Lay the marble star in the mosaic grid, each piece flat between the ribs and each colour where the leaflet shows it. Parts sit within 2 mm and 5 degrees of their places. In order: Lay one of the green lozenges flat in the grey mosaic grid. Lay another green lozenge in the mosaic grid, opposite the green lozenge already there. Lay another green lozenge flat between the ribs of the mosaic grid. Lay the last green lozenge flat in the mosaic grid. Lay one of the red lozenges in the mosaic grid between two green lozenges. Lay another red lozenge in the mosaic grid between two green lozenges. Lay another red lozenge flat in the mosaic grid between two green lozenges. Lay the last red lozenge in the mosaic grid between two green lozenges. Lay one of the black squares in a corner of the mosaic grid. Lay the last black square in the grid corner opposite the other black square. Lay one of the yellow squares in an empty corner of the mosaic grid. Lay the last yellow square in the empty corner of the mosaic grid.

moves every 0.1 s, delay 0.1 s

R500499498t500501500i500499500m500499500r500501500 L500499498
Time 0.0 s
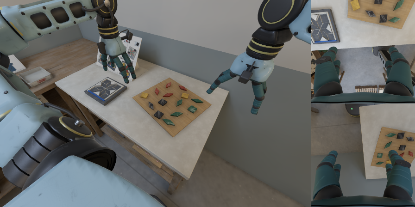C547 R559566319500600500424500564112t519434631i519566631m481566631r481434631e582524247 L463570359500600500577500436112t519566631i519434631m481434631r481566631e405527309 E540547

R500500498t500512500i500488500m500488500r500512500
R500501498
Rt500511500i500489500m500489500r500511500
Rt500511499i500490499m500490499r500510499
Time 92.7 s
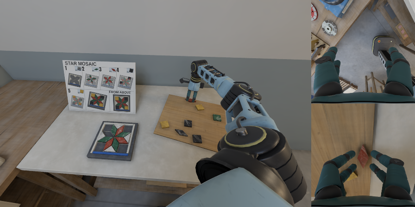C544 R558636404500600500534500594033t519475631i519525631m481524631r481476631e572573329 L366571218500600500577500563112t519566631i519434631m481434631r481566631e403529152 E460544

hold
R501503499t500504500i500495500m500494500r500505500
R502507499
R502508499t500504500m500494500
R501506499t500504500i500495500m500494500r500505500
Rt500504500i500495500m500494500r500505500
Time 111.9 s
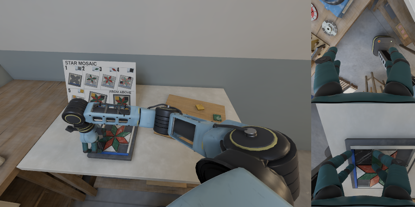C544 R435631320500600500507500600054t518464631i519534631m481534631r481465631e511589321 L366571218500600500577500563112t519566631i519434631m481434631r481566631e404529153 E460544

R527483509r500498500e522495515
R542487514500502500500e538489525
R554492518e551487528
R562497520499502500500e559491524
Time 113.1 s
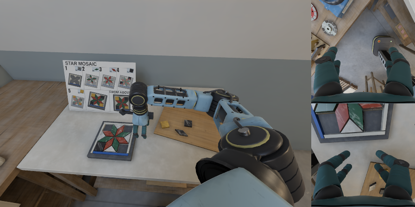C544 R487626337499600500513500599057t518463631i519536631m481536631r481463631e560581331 L366571218500600500577500563112t519566631i519434631m481434631r481566631e403529152 E460544

R564500521500502499500
R564499521500502499500
R564499520500502499500
R563499520500502499500
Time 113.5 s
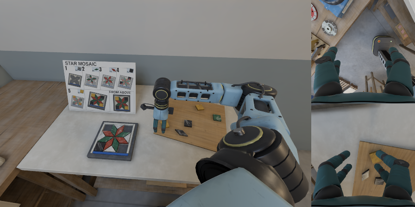C544 R511626345499600500516500599057t518463631i519536631m481536631r481463631e584564324 L366571218500600500577500563112t519566631i519434631m481434631r481566631e403529153 E460544

R563500520500502499500
R563502520500502500500
R561506519500502500500
R553512517500502500500
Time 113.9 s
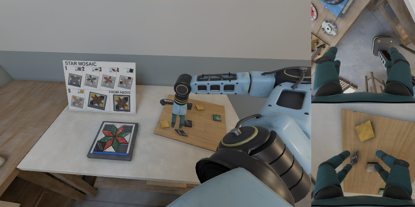C544 R532627352499600500518500598057t518463631i519536631m481536631r481463631e594546315 L366571218500600500577500563112t519566631i519434631m481434631r481566631e403529153 E460544

R542517514
R529518509
R518515505500501499500
R509511502
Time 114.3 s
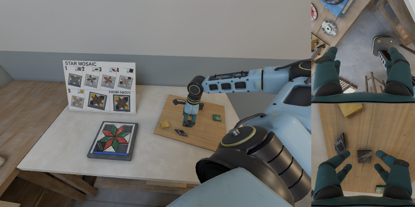C544 R543633356499600500519501598057t518463631i519536631m481536631r481463631e595542312 L366571218500600500577500563112t519566631i519434631m481434631r481566631e403529153 E460544

R504507500
R501505499
hold
R500502499
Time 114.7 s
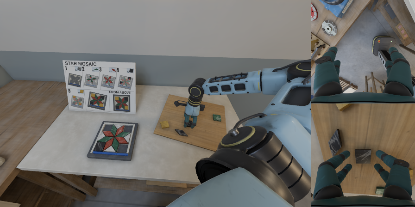C544 R545635357500600500520500598057t518463631i519536631m481536631r481463631e595542313 L366571218500600500577500563112t519566631i519434631m481434631r481566631e403529153 E460544

hold
hold
hold
R501502500t500505500i500495500m500495500r500505500
R501506500
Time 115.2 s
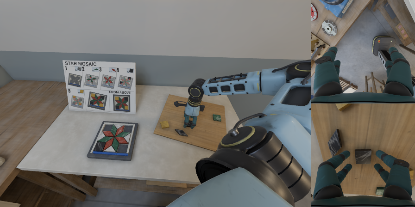C544 R545636357500600500520500598057t518463631i519536631m481536631r481463631e595543313 L366571218500600500577500563112t519566631i519434631m481434631r481566631e403529153 E460544

R501507500t500505500i500495500m500495500r500505500
R501506500t500505500i500495500m500495500r500505500
Rt500505500i500495500m500495500r500505500
Rt500505500i500495500m500495500r500505500
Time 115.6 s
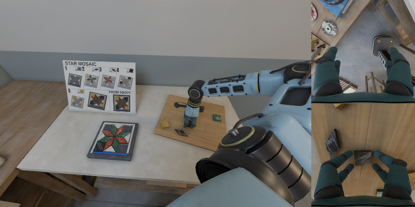C544 R545638357500600499520500598044t518470631i519531631m481530631r481469631e595544313 L366571218500600500577500563112t519566631i519434631m481434631r481566631e403529153 E460544

Rt500505500i500495500m500495500r500505500
Rt500506500i500495500m500494500r500505500
Rt500506500i500495500m500494500r500505500
Rt500503499i500495499m500495499r500504499
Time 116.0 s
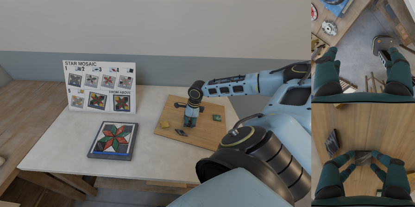C544 R545638357500600500520500598035t518475632i519526631m481526632r481474631e595544314 L366571218500600500577500563112t519566631i519434631m481434631r481566631e403529153 E460544

Rt500506498i500491497m500491497r500509497
Rt500507498i500489497m500489497r500510497
Rr500509498
Rt500505499i500493499m500493498r500507499
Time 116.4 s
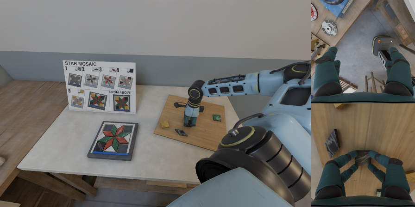C544 R545638357500600500520500598023t518480630i519520630m481519630r481480630e595544314 L366571218500600500577500563112t519566631i519434631m481434631r481566631e403529153 E460544

Rt500505499i500492498m500491498r500509498
Rt500506498i500490497m500490497r500510497
Rt500507498i500489497m500489497r500511497
Rt500508498i500488496m500487496r500513496
Rt500509497i500486495m500486495r500514495
Ri500485495m500485495r500515495
Rt500510496i500484494m500483494r500516494
R501501499t500511496i500482493m500482493r500518493
R501500499
R501498499t500513495i500480492m500480492r500520492
R500493499t500514495i500479491m500479491r500521491
R499487499i500478490m500477490r500523490
R493478498
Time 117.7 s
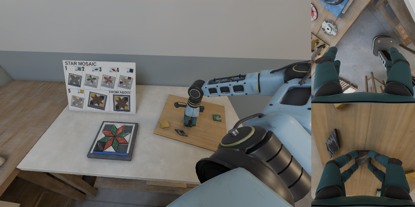C544 R545637357500600500520500598023t518480630i519520630m481519630r481480630e595543313 L366571218500600500577500563112t519566631i519434631m481434631r481566631e403529153 E460544

R485471497500499500500
R467473494500498500500
R452480492500497500500
R440490491500497500500
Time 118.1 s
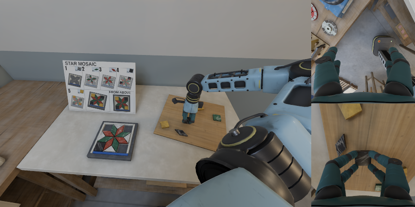C544 R540629356500600500519500598023t518480630i519520630m481519630r481480630e595542313 L366571218500600500577500563112t519566631i519434631m481434631r481566631e403529153 E460544

R436496491500497500500
R434499491500497500500
R434499490500497501500
R434499489500497501500
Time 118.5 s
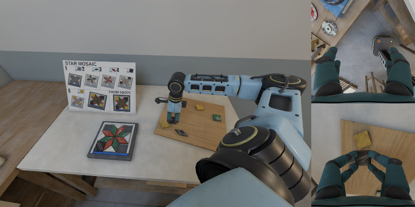C544 R519626353501600500515500599023t518481630i519520630m481519630r481480630e587560322 L366571218500600500577500563112t519566631i519434631m481434631r481566631e403529153 E460544

R434499489501497501500
R434499489501497500500
R434500489501497500500
R434500490501497500500
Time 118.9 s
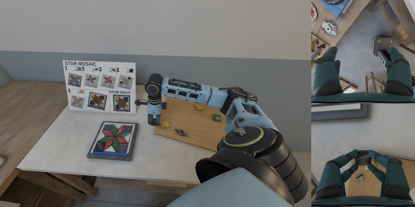C544 R496626350500600499511501599023t518480630i519519630m481519630r481480630e569578329 L366571218500600500577500563112t519566631i519434631m481434631r481566631e403529152 E460544

R435501490501496501500
R443503491
R452505492500497501500
R466506494
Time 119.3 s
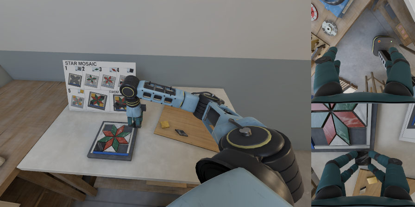C544 R471627347501600500507500600023t518480630i519520630m481519630r481480630e543586332 L366571218500600500577500563112t519566631i519434631m481434631r481566631e404529152 E460544

R478506496
R489506498
R496506499
R500505500
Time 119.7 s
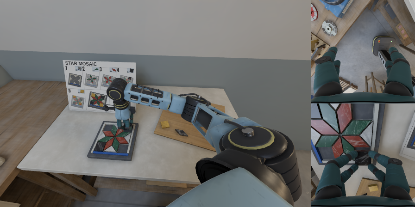C544 R463629345501600499506501600023t518480630i519520630m481519630r481480630e538586331 L366571218500600500577500563112t519566631i519434631m481434631r481566631e404529152 E460544

R502503500
hold
R502500500
hold
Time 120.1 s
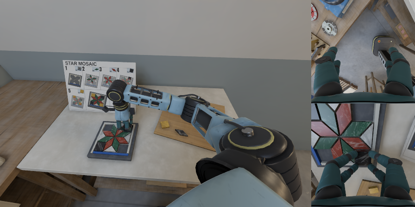C544 R463630346500600500506500600023t518480630i519520630m481519630r481480630e537587331 L366571218500600500577500563112t519566631i519434631m481434631r481566631e404529152 E460544

hold
R502500500
R503500499
R504501499
R503502499
R502504500
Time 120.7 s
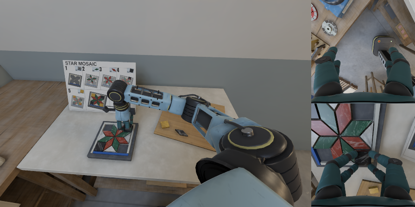C544 R464630345500600500506500600023t518480630i519520630m481519630r481480630e538587331 L366571218500600500577500563112t519566631i519434631m481434631r481566631e404529152 E460544

R501505500
R501505500
R501505499
R501504499
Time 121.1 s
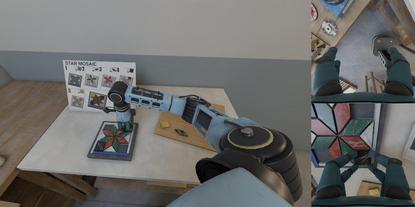C544 R464632346500600500506500600023t518480630i519520630m481519630r481480630e538588330 L366571218500600500577500563112t519566631i519434631m481434631r481566631e404529152 E460544

hold
R502501500
hold
hold
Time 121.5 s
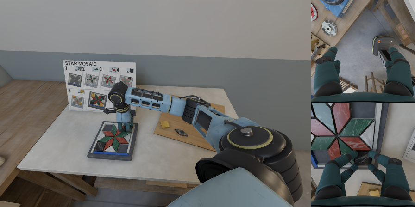C544 R464633345500600500506500600023t518480630i519520630m481519630r481480630e538588330 L366571218500600500577500563112t519566631i519434631m481434631r481566631e404529152 E460544

hold
R501499500500501500500t500512495i500481492m500480492r500520492
R501498499t500501499i500494498m500494498r500506498
Rt500488501i500511501m500511501r500489501
R502497499500501500500t500483501i500517501m500517501r500483501
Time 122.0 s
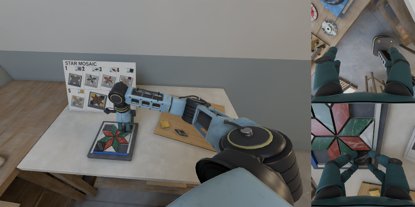C544 R464633345500600500507500600023t518480630i519520630m481519630r481480630e538588330 L366571218500600500577500563112t519566631i519434631m481434631r481566631e404529152 E460544

R503493500t500484501i500518501m500519501r500482501
R505489501t500492500i500511500m500511500r500489500
R514484503500498500500r500496500
R527482505500495500500i500501500
